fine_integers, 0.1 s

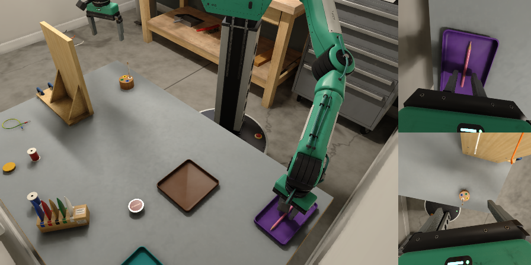R 391 -426 1060, 0 0 -100, 0 -100 0, 110. L 756 379 806, 0 0 -100, -44 -90 0, 33. Base. Camera 1304 264 1618, -67 -22 -71, -34 94 3
39081,-42581,105988,-31403,-9,42,11000,75584,37875,80606,-30575,7133,53,3273,0,0,0

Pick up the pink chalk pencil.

39041,-42548,106011,-31409,-10,22,11000,75610,37771,79826,-30557,7127,23,3273,0,-7,0
